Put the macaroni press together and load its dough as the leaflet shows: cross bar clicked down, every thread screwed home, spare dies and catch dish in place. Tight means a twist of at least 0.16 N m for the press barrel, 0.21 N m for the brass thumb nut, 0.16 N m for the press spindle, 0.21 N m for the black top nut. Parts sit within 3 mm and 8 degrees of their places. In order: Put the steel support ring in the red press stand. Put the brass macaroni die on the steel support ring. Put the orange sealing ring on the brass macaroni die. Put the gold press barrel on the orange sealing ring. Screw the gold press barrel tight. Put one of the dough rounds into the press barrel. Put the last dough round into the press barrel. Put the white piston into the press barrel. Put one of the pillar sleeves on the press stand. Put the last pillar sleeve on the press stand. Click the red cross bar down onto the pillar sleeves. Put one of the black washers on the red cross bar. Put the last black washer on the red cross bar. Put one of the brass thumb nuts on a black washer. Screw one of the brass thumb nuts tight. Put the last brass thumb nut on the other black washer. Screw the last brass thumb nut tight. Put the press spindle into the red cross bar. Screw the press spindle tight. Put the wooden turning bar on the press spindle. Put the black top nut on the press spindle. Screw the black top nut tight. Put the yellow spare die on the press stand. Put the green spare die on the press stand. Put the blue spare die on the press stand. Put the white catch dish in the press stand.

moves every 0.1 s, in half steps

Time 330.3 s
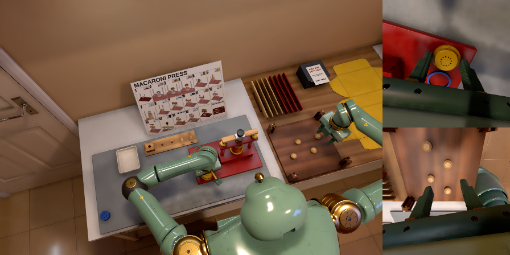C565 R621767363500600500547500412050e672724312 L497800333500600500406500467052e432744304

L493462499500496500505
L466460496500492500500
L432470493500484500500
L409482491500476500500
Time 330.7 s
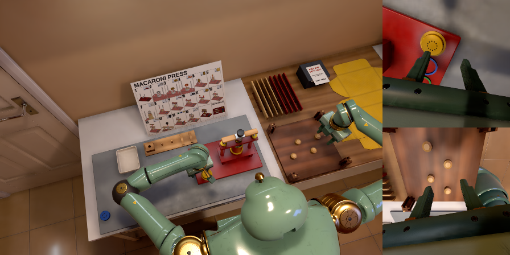C565 R621767363500600500547500412050e672724312 L489793333500600501408500460057e425738299

L399488491499472501500
L395492489499468501500
L393494491500466500500
L393498491500466500500
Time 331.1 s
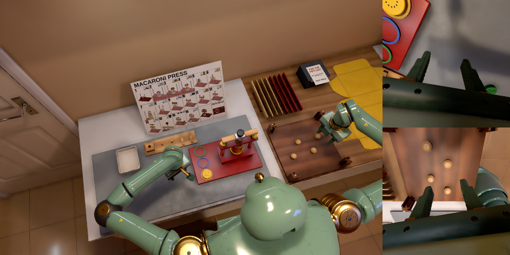C565 R621767363500600500547500412050e672724312 L463791330500600501422500437057e414735281

L395500489499464501500
L395500489499464501500
L395502489499466501500
L395504489499466501500
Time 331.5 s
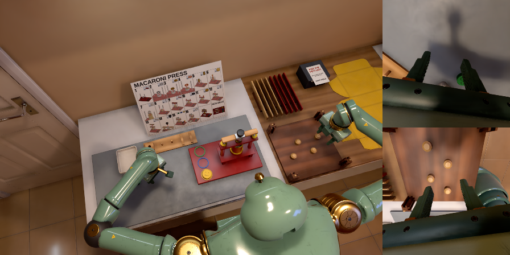C565 R621767363500600500547500412050e672724312 L439791328500600499442499418057e408734265

L396506491501468501500
L399512491501470501500
L406516492499474501500
L430522494499482501500
